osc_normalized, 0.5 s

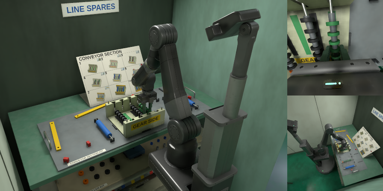R 462 -32 61, 0 0 -100, 8 -100 0, 31. Base. Camera -639 606 873, 76 -42 -49, -48 -88 1

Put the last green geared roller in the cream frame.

[0.000, 0.000, 0.031, 0.000, 0.000, 0.000, 0.24, 0.000, 0.000, 0.000]
